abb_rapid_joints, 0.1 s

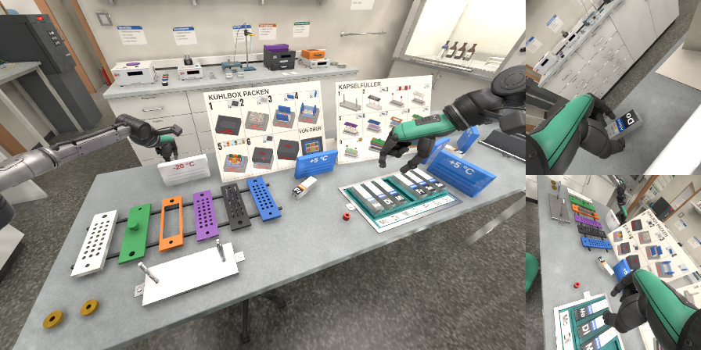R joints 71 65 -51 87 107 -81 -47, 515 -304 1046, 0 1 -100, 40 92 1, 17, tips 15 24 124, 15 70 126, 6 43 74, -10 40 66, -21 39 59. L joints 85 47 -89 58 72 -46 26, 683 373 911, 0 -1 -100, -99 -13 0, 25, tips 15 -19 125, 15 -75 125, 7 -44 74, -10 -40 66, -21 -39 59. Torso joints 278. Base. Head 3 36. Camera 127 4 1341, 75 4 -66, 5 -100 0
T_ROB_R: MoveAbsJ [71.0,64.6,-51.2,87.3,106.5,-80.8,-47.1], vmax, fine, tool0;
T_ROB_R: g_MoveTo 17.3;
T_ROB_R: Set_thumb [14.8,24.1,123.9];
T_ROB_R: Set_index [14.7,69.8,125.9];
T_ROB_R: Set_middle [6.2,43.1,74.0];
T_ROB_R: Set_ring [-9.9,40.0,65.7];
T_ROB_R: Set_little [-21.5,39.3,59.3];
T_ROB_L: MoveAbsJ [85.1,46.6,-89.2,58.2,72.5,-46.4,26.3], vmax, fine, tool0;
T_ROB_L: g_MoveTo 25.4;
T_ROB_L: Set_thumb [14.5,-19.0,124.8];
T_ROB_L: Set_index [15.0,-75.1,125.4];
T_ROB_L: Set_middle [6.5,-43.7,74.3];
T_ROB_L: Set_ring [-10.0,-40.2,66.0];
T_ROB_L: Set_little [-21.2,-39.0,59.4];
Set_torso [278.2];
Set_base [0.0,0.0,0.0];
Set_head [2.9,35.9];

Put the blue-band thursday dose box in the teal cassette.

T_ROB_R: g_MoveTo 16.8;
T_ROB_R: Set_thumb [14.9,23.9,123.9];
T_ROB_R: Set_index [14.5,69.3,125.8];
T_ROB_R: Set_middle [6.1,43.3,74.3];
T_ROB_R: Set_ring [-10.0,40.1,65.8];
T_ROB_R: Set_little [-21.4,39.6,59.4];
T_ROB_L: g_MoveTo 14.9;
T_ROB_L: Set_thumb [14.5,-27.0,124.8];
T_ROB_L: Set_index [15.0,-66.6,125.4];
T_ROB_L: Set_middle [6.5,-43.7,74.4];
T_ROB_L: Set_ring [-10.0,-40.3,66.2];
T_ROB_L: Set_little [-20.9,-39.0,59.4];
